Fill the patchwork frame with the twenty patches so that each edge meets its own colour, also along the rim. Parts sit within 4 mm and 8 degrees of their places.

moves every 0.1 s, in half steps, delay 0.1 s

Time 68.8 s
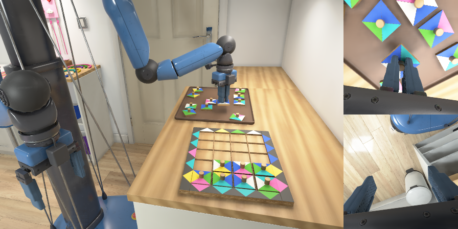C527 R436592338500600500549500587094e375557383 L554599467501600500588499548012e476560461

L469494413500460500500
L463498396498452501500
L459500386498448501500
L459500382498446501500
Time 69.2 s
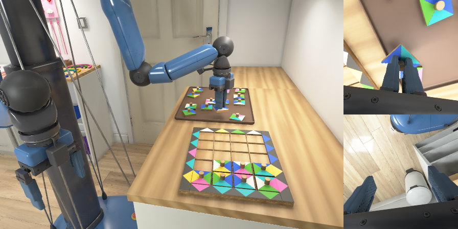C527 R436592338500600500549500587094e375557383 L546597445501600501566499575012e470561457

L459500382498446501500
L459500382498446501500
L459500379498446501500
L459500379498444501500
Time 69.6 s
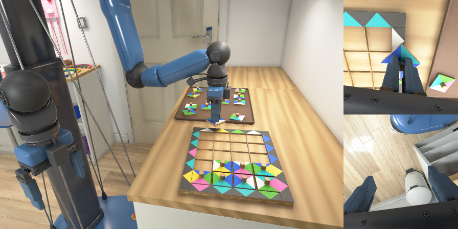C527 R436592338500600500549500587094e375557383 L536597419500600501530499595012e467561452

L459498379498444501500
L459500379498446501500
L462500387499448498500
L465500396499452498500
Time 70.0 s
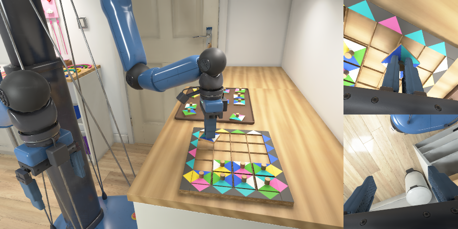C527 R436592338500600500549500587094e375557383 L527597392500600501489499599012e470560444

L472504414498462501500
L477510434498470501500
L485524457498480501500
L492534477498490501500
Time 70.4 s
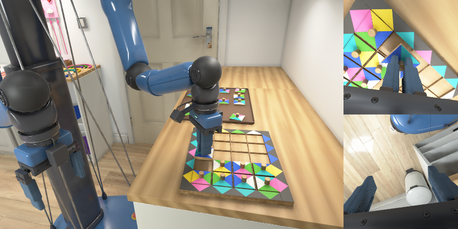C527 R436592338500600500549500587094e375557383 L521599375500600501462499593012e472558435

L498522489
L501506497499498498500
hold
hold
